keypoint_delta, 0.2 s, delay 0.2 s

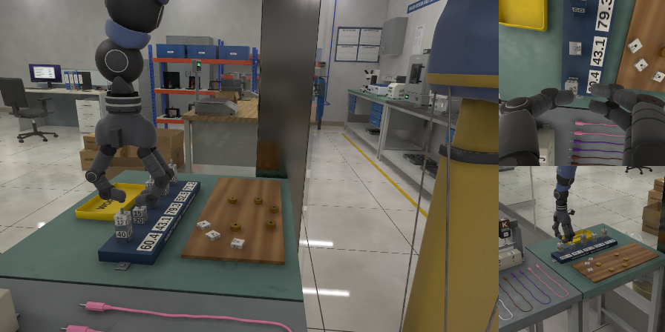R -226 260 560, -1 100 0, 100 1 -4, 24, tips 0 -24 159, 15 22 160, -15 22 160. Base. Camera 373, 1 31 95, 100 -3 0

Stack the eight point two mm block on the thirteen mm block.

R602522506504500505494500495t500500500i500500500m500500500 B500500500
